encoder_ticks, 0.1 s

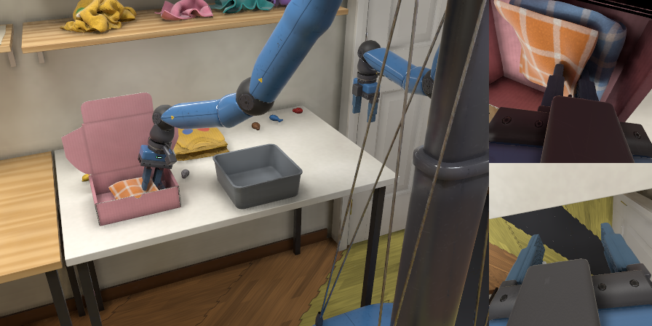R joints -3 10 89 0 -99 -87, 498 -192 903, 0 0 -100, 100 0 0, 81. L joints 39 25 51 -16 -64 -33, 458 590 826, 0 33 -95, 0 -95 -33, 21. Torso joints 802. Base. Camera -831 763 1584, 82 -31 -48, -37 -93 -3
2010,2159,3061,2045,926,1061,81,2487,2328,2629,1863,1315,1673,21,802,0,0,2048

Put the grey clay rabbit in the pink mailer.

2010,2159,3061,2045,926,1061,81,2487,2320,2661,1879,1284,1661,22,802,0,0,2048
